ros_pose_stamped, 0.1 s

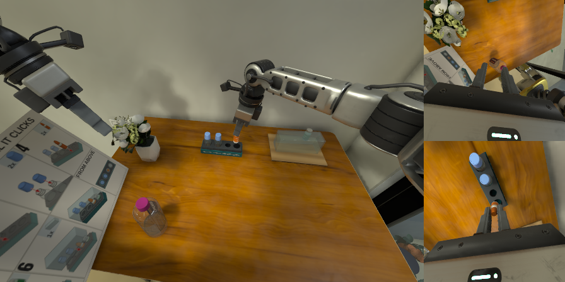R 571 -58 117, 5 16 -99, 96 -29 0, 14. L 370 244 287, 3 -40 -91, -58 -75 31, 31. Base. Camera 121 5 507, 71 4 -70, 6 -100 0
right_pose: {position: {x: 0.5707, y: -0.0578, z: 0.1169}, orientation: {x: -0.799, y: -0.595, z: -0.067, w: 0.052}}
right_gripper: {position: 0.0138}
left_pose: {position: {x: 0.3703, y: 0.2442, z: 0.2866}, orientation: {x: 0.933, y: -0.294, z: 0.078, w: 0.192}}
left_gripper: {position: 0.0314}
base: {forward: 0.0000, left: 0.0000, turn_left: 0.000}

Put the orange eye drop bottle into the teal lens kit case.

right_pose: {position: {x: 0.5782, y: -0.0327, z: 0.1019}, orientation: {x: -0.792, y: -0.605, z: -0.071, w: 0.051}}
right_gripper: {position: 0.0000}
left_pose: {position: {x: 0.3372, y: 0.2905, z: 0.2994}, orientation: {x: 0.949, y: -0.228, z: 0.079, w: 0.204}}
